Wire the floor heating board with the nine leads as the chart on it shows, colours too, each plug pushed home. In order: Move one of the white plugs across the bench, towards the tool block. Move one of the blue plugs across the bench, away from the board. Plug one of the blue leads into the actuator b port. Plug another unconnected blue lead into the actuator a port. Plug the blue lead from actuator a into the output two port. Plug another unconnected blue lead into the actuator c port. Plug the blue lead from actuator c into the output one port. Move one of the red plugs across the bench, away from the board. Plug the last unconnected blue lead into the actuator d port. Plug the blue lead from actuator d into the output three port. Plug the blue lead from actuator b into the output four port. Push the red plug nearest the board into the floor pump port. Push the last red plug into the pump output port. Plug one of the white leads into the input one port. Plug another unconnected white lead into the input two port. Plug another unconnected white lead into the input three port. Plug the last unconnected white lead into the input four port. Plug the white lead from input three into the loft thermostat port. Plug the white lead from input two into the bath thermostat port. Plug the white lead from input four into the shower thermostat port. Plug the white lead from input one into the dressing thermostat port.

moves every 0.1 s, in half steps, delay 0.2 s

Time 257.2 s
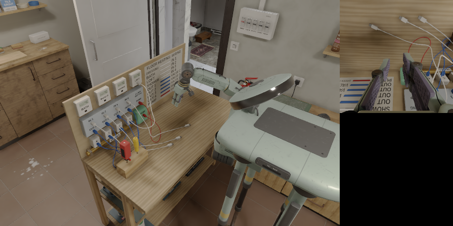C538 R506709552481597517434500425028e598688532

B511541500
B511543499
B511543499
B511542500
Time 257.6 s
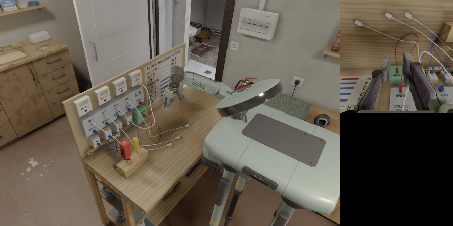C538 R491709541481597517434500425028e583688521

B511540500
B511538499
B510535499
B509533500
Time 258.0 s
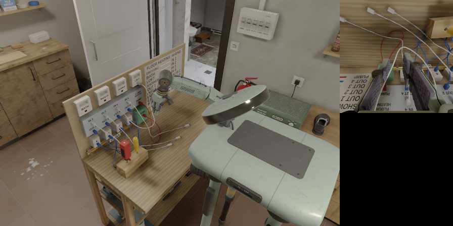C538 R476709531481597517434500425028e568688511

B508529500
B507525500
B505520500
B504516500
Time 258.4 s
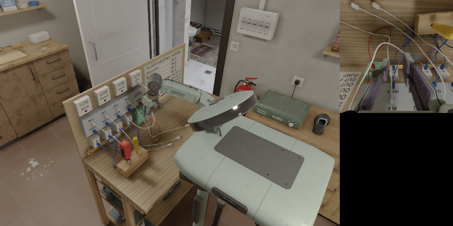C538 R465709523481597517433500425028e559687504

B503512500
B502508500
hold
hold
